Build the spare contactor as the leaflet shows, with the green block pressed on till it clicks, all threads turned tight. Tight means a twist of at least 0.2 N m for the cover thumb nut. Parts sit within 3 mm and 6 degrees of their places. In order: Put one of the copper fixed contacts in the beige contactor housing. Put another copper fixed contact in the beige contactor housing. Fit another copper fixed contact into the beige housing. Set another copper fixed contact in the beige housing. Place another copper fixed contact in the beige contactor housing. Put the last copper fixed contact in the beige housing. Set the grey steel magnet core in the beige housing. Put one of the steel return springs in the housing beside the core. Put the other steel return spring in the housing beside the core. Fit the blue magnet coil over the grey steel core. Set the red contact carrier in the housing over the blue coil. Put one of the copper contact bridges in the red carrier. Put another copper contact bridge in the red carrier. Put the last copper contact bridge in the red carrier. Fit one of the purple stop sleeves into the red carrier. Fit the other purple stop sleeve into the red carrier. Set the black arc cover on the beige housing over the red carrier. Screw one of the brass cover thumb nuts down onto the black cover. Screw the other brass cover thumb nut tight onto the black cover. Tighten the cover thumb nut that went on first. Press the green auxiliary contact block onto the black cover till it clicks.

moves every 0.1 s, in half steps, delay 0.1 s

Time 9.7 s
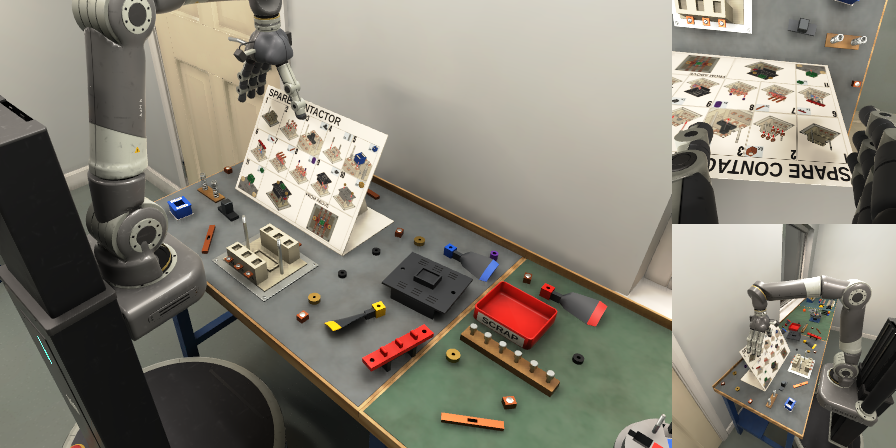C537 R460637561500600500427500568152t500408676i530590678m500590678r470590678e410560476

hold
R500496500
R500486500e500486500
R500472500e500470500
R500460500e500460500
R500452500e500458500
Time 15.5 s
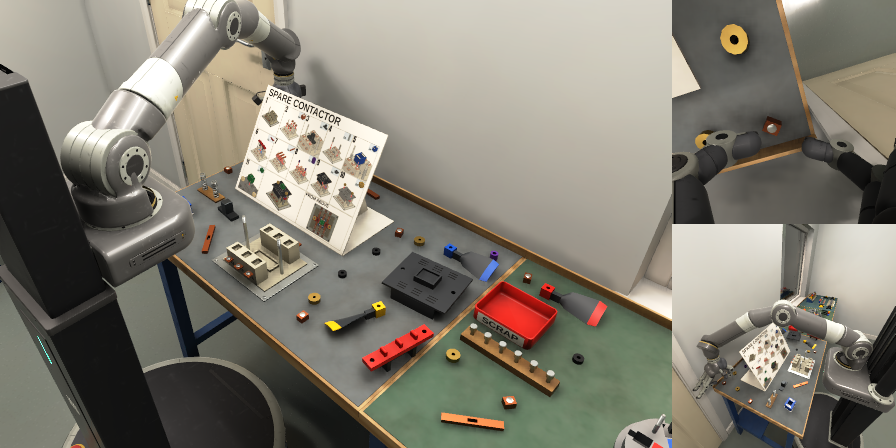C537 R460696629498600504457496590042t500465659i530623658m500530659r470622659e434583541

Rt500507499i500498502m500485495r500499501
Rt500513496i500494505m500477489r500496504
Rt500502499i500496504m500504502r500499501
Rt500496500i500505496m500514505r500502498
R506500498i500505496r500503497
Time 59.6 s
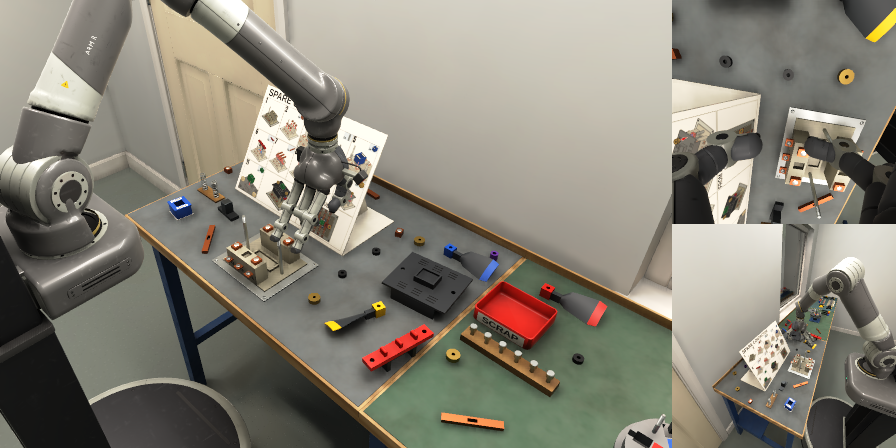C537 R498673486497600502441500419042t500466658i530625657m500531660r470620661e422550493

R614532513503488503500r500503497
R609536525503490503500r500503497
R603540539503488503500r500503497
R588546560503488503500r500507494
R569546576501488502500
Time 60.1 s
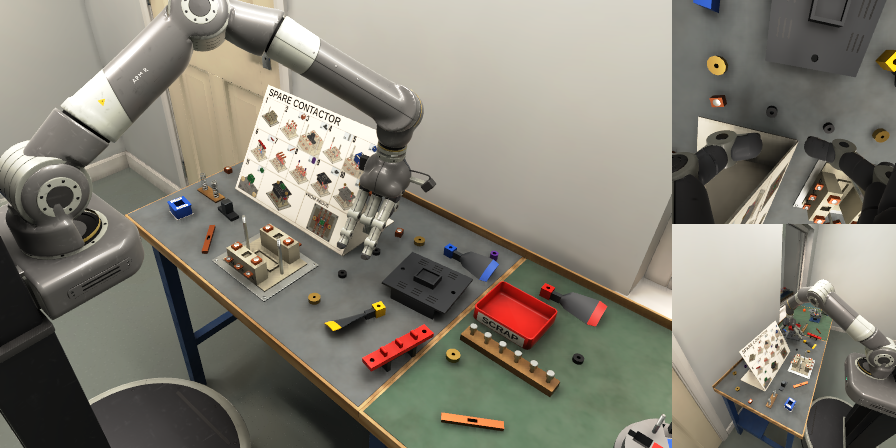C537 R525681492490600502450497413042t500466658i530625657m500531660r470618663e443570492

R546544582501488502500r500508493
R527542580502490501500r500503497
R513538561
R505534534502498499500
R500524515
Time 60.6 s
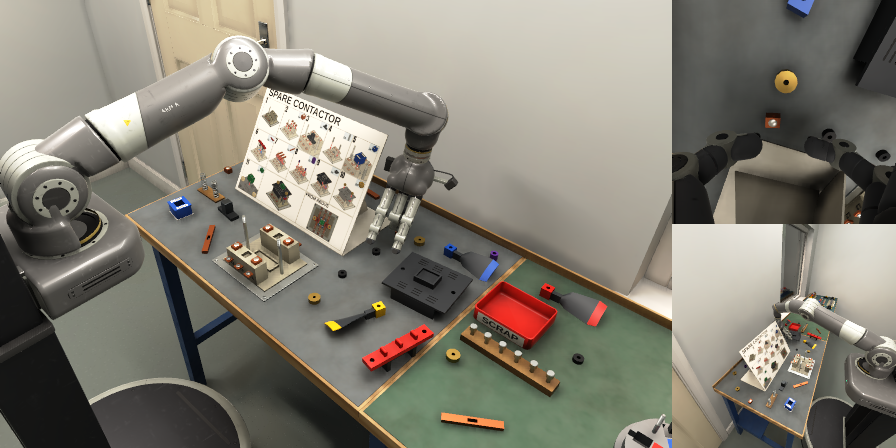C537 R537694512486599501459496409042t500466658i530625657m500531660r470625657e455595494

R499510504
hold
R501498502
hold
Rt500502500m500499500
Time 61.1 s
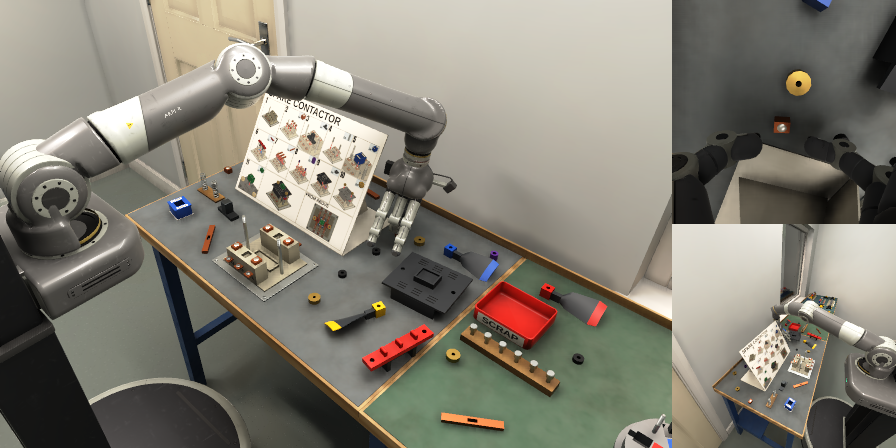C537 R537696513487599502459496409042t500466658i530625657m500531660r470625657e455595494

R500506500t500506500m500495500
R500518500500504500500
R500526500t500505500m500495500
R501526502500504500500t500503500m500495500
R501522502t500503500m500495500
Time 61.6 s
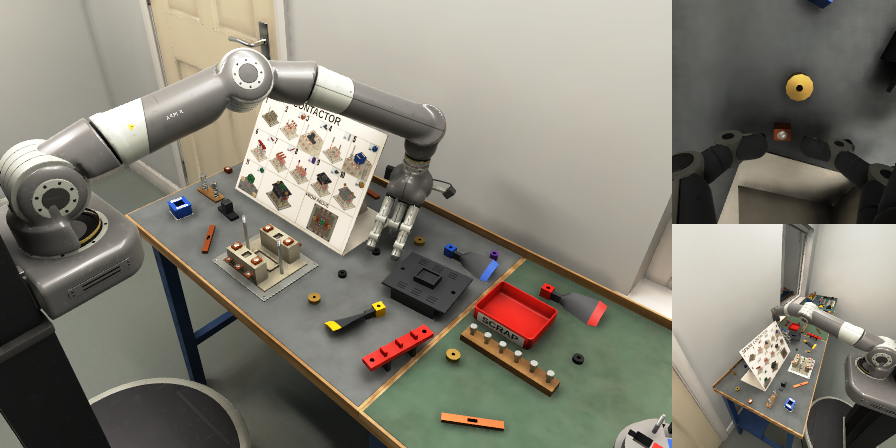C537 R537700513486599502457496410031t500472658i530625657m500526660r470625657e455598494

R500516500m500495500
Rt500503500m500495500
Rt500504500m500495500
R500500500t500504500m500495500
Rt500504500m500495500
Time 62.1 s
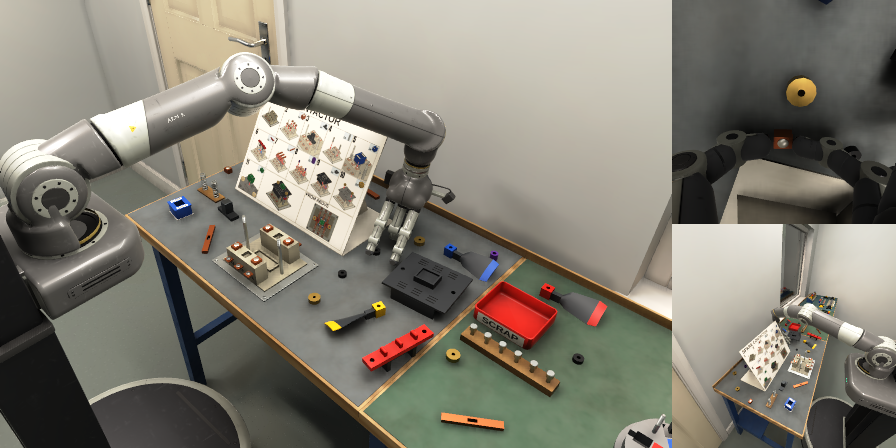C537 R537703513487599502456496410018t500476658i530625657m500517660r470625657e456600494

Rt500504500m500495500
Rt500504499m500495500
Rt500500499m500499500
Rt500502498i500497503m500495497r500497503
Ri500493506r500493506
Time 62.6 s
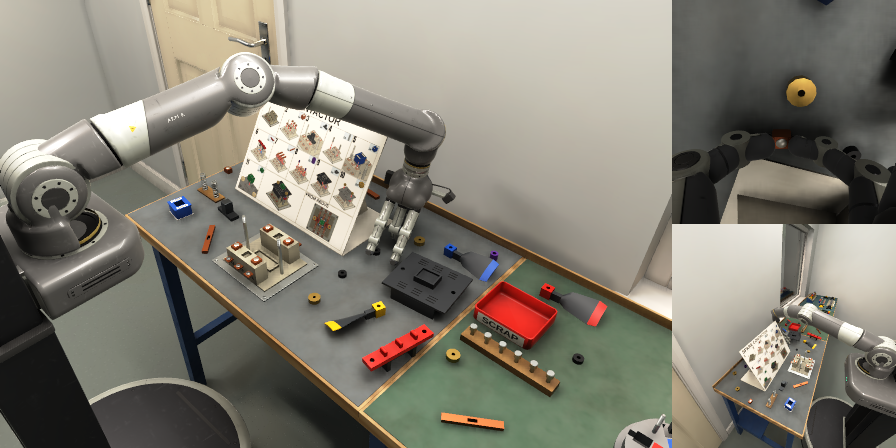C537 R537703513487599502456496410013t500478658i530625657m500514660r470625657e456600494

Rt500504498m500494497
Ri500495504r500495504
R500484500t500505498i500494505m500493496r500494505
R499458496i500493505m500492496r500493505
R495432481502502499500
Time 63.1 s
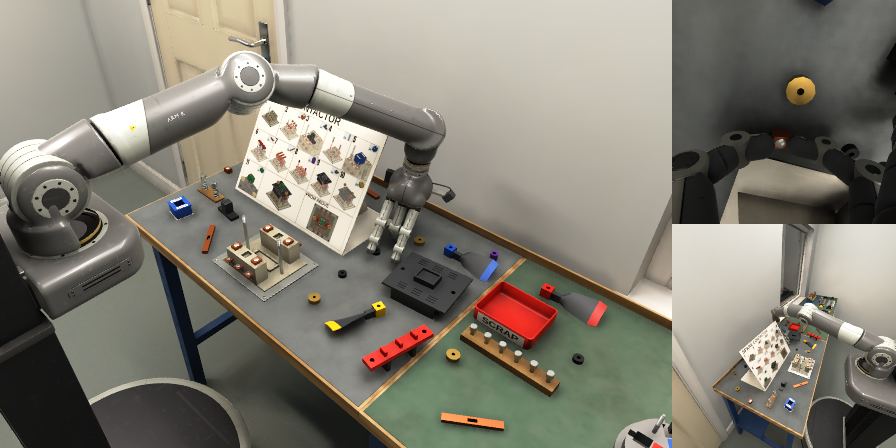C537 R537699513487599502456496410012t500478658i530615666m500514660r470615665e455597494

R488418458502504499500t500506497m500490495r500496503
R478420431500506500500t500507497i500494503r500494504
R465434412500510500500i500493504m500489494r500493504
R446448405502512499500t500508496i500492505m500488494r500495503
R426458409500512500500i500492505r500495503
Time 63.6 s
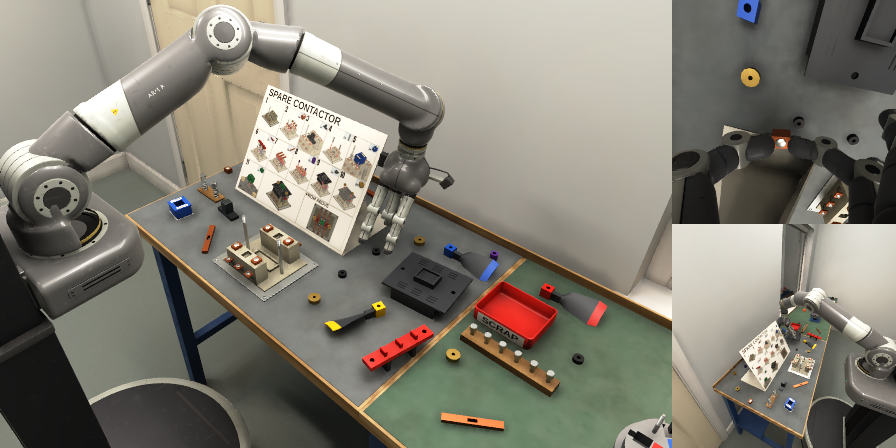C537 R529680494489599506450499414012t500478658i530605671m500514660r470605671e446572490

R406468425500510500500i500492504r500494503
R389474453501510502500
R376478475499510502500
R372482495499508502500i500497501m500488493r500496502
R371486506498506501500r500495502
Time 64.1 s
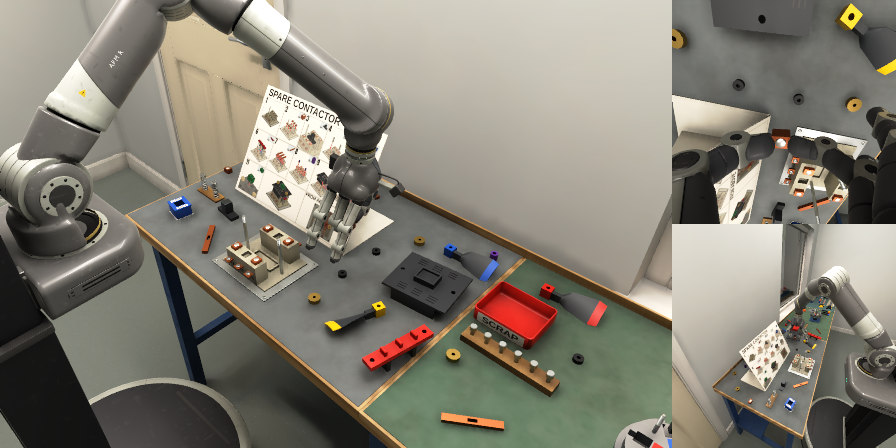C537 R502674482490599508442500418012t500478658i530597675m500514660r470599674e430553488

R372488510498506501500
R373494507501508502500
R375502500501512502500
R381518490501514502500
R387534484501512502500
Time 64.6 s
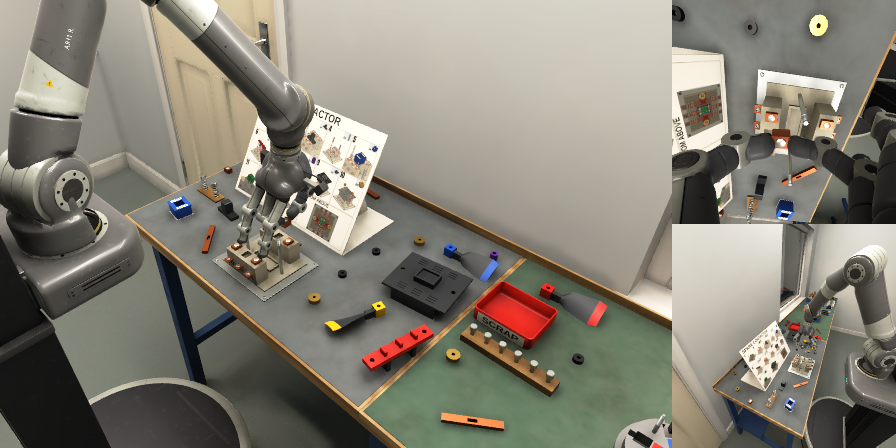C537 R467672483492599510435502424012t500478658i530595676m500514660r470595676e405535482

R406542483500510500500
R430544487500508500500
R458540491
R484536496
R498526499
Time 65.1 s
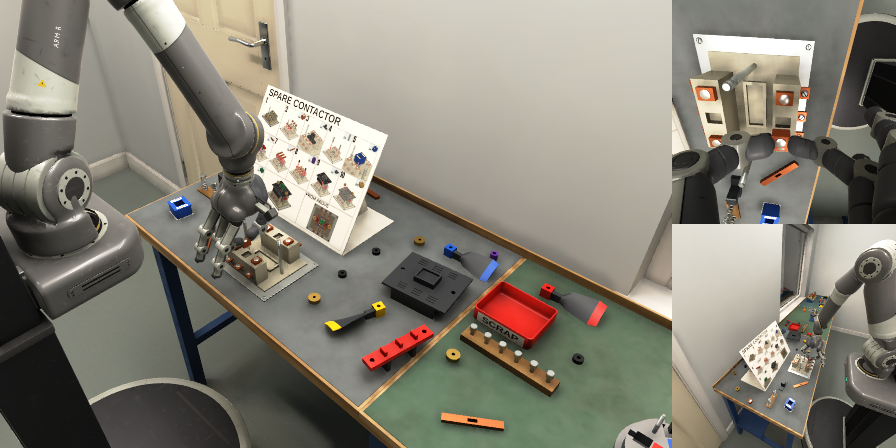C537 R447684479492599511430502429012t500478658i530595676m500514660r470595676e399532477

hold
hold
hold
hold
R500506500497502497500
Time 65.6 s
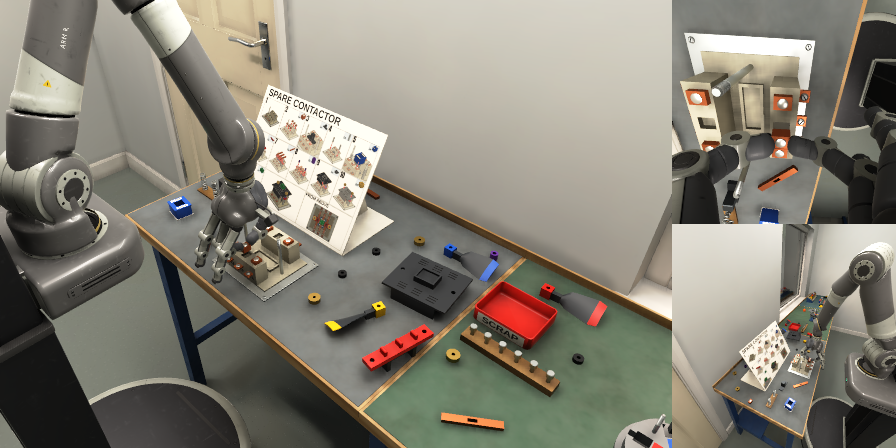C537 R447686479492599511430502429012t500478658i530595676m500514660r470595676e401533480

R500510500496502493500
R500512500
R500510500
R500510500
R500510500
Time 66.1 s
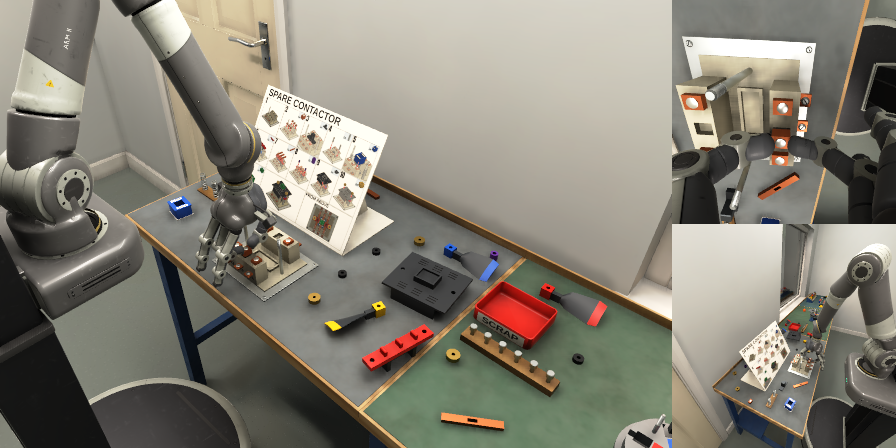C537 R447689479495599509429503429012t500478658i530595676m500514660r470595676e402535482

R500506500
hold
R500500500
hold
Rt500506497m500490495
R500502500t500502499m500497498
R500504500t500499500m500501500
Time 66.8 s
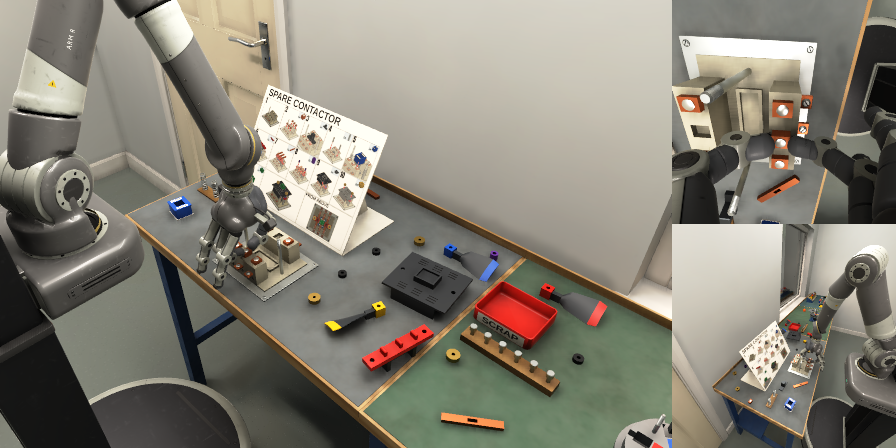C537 R447690479495599509429503429012t500478658i530595676m500514660r470595676e403535482

Rt500498500m500502500
Rt500496500m500504500
R500500500t500492500i500510495m500510500r500510495
R500496500t500487501i500517491m500516500r500519489
R500474500500496500500t500491501i500517490r500520488
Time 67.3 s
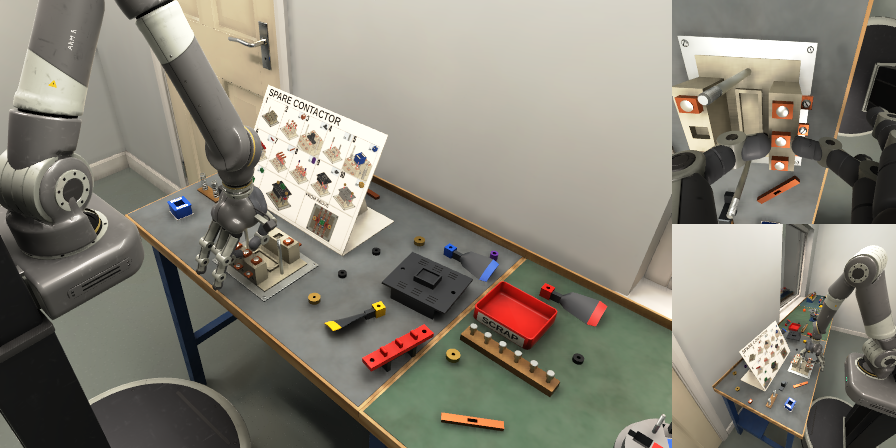C537 R448690479495599509429503429029t500471659i530603672m500523660r470603672e403535482

R497450505500488500500t500495500i500516489r500518488
R493440519498460501500i500513491r500513491
R489444534498432499500t500500499i500509493r500508494
R485456544498420499500i500506495r500504496
R482468547498418499500
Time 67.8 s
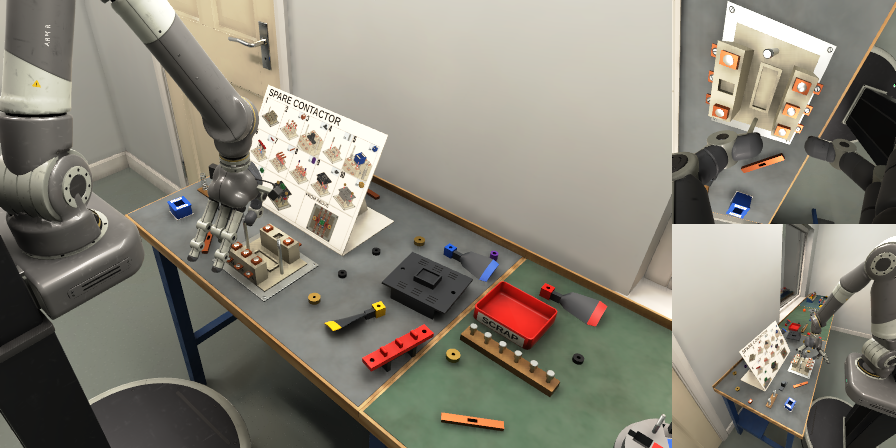C537 R446677484494600506460503408042t500466658i530622660m500531660r470623658e393529474

R477478552498416501500i500505496
R475482557498418501500
R469486559499418498500
R467488559501418498500r500501500
R465490558500420500500
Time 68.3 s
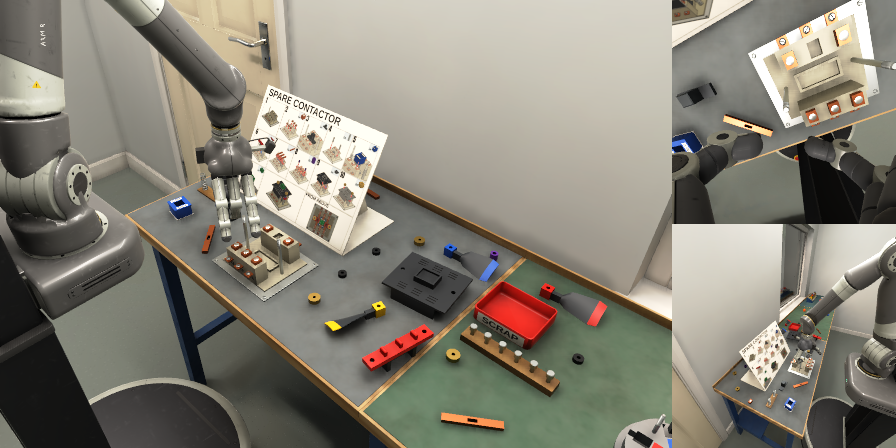C537 R437671501494600498546501411042t500467658i530625657m500531660r470625657e387527470

R464492556500420500500
R460496551502418499500
R461498546502418499500
R465500543501418498500
R466502543502420499500
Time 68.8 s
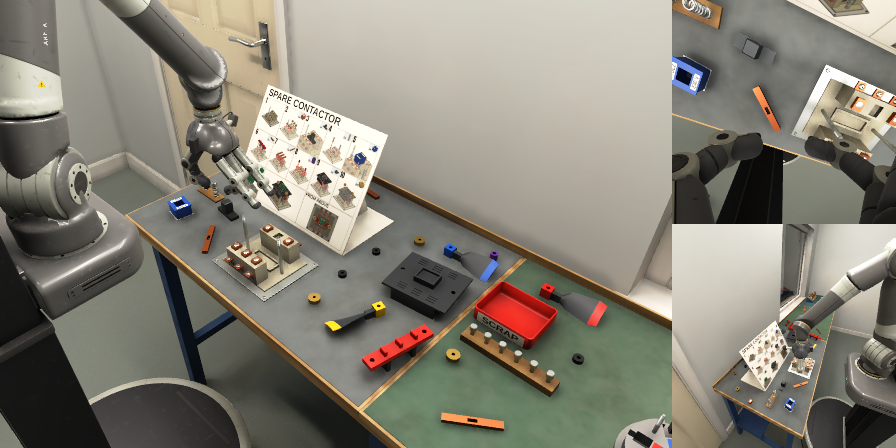C537 R428670514498600495593500464042t500467658i530625657m500531660r470625657e385527470

R466504543502420499500
R469506546502418499500
R474506553502418501500
R477508558502418501500
R482510568504420501500
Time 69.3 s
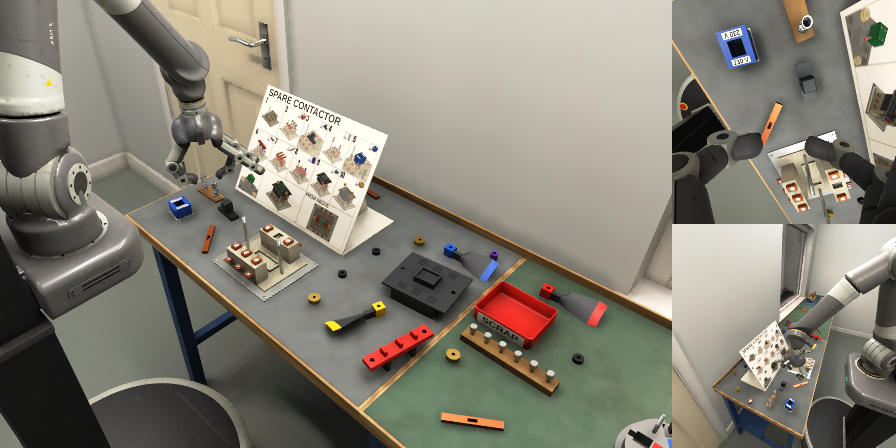C537 R419672529503600497587499549042t500467658i530625657m500531660r470625657e384528475

R485510577504420501500
R489514586502420501500
R495516591502420501500
R498518596502422501500
R501518599502424501500
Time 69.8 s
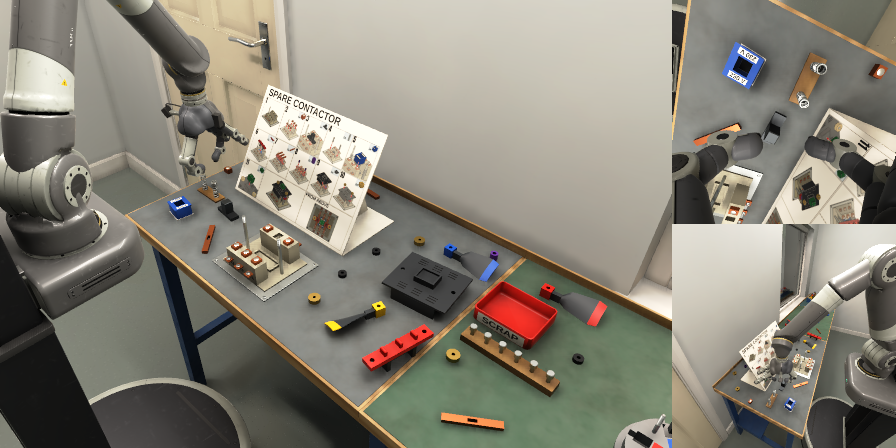C537 R416676550503600500535499594042t500467658i530625657m500531660r470625657e388534486

R503522605502422501500
R506526609503418503500e536554562
R508534608503418503500
R506542602502422501500
R505552584502434501500
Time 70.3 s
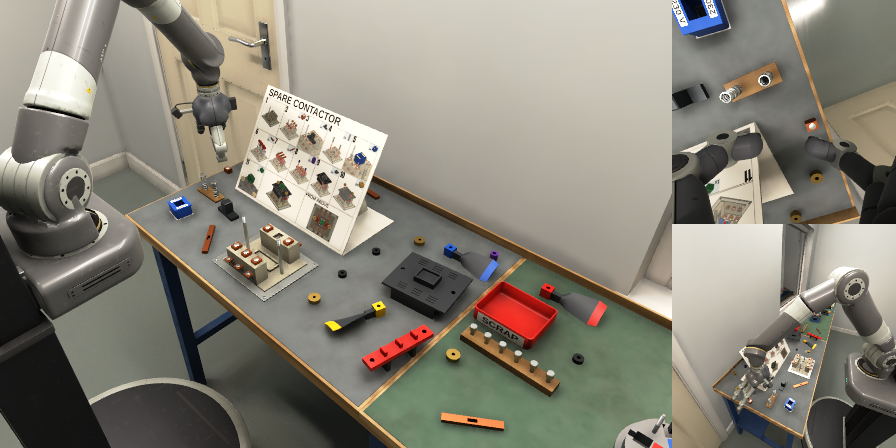C537 R417683580499600502460498591042t500467658i530625657m500531660r470625657e398548503

R505558561502450501500
R504552534504472501500
R503538512
R502520499502500499500
hold
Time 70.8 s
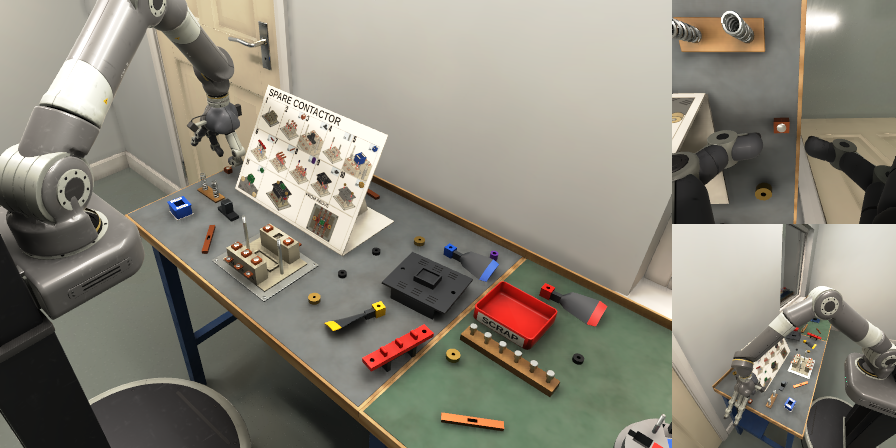C537 R418696591498600502433497574042t500467658i530625657m500531660r470625657e405564515

R500500500
hold
R500500500t500505500m500496500
R500512500500498500500t500506500m500495500
R499522498500494500500m500495500
R499526498t500504500m500495500
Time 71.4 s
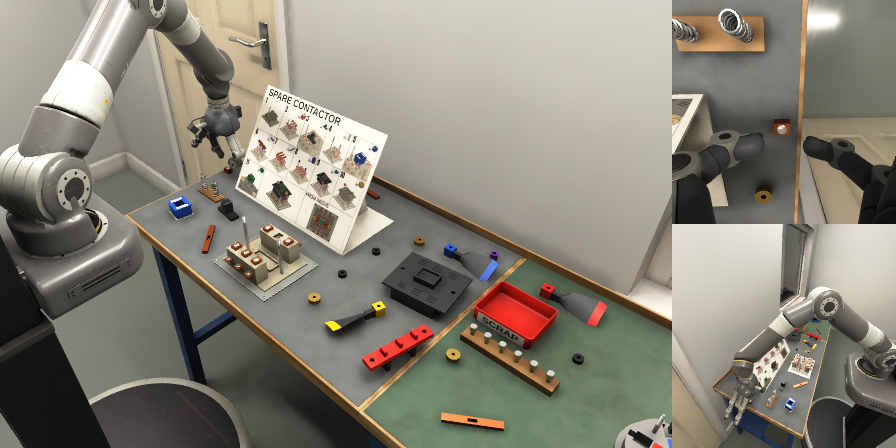C537 R418697591498600502433497574036t500470658i530625657m500529660r470625657e405565515

R499524498m500495500
R498518501t500502500m500495500
R500510500t500503500m500495500
R500504500t500503500m500495500
Rt500504500m500495500
